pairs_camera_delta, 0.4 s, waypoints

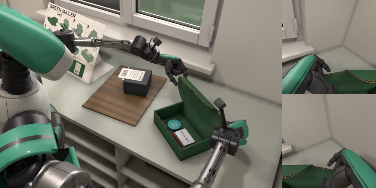R 281 107 896, -17 5 98, 97 -15 18, 21, tips 15 22 124, 15 72 125, 6 43 74, -10 40 66, -22 39 60. L 161 -57 1082, 42 91 4, -80 39 -46, 22, tips 15 -21 124, 15 -73 125, 6 -43 74, -10 -40 66, -21 -39 59. Base. Camera 1618, 1 -75 -66

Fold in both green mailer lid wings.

R: position x=+0 y=+0 z=+0 rotation rx=-0.1 ry=+0.5 rz=+0.4 grip=-7 thumb thumb_x=+0 thumb_y=+5 thumb_z=+0 index index_x=+0 index_y=-5 index_z=+0 middle middle_x=+0 middle_y=+0 middle_z=+0 ring ring_x=+0 ring_y=+0 ring_z=+0 little little_x=+1 little_y=+0 little_z=-1 | L: position x=+0 y=+0 z=+0 grip=-8 thumb thumb_x=+0 thumb_y=-6 thumb_z=+0 index index_x=+0 index_y=+5 index_z=+0 middle middle_x=+0 middle_y=+0 middle_z=+1 ring ring_x=+0 ring_y=+0 ring_z=-1 little little_x=+0 little_y=+0 little_z=-1 | base forward=+0 left=+0 turn_left=+0.0
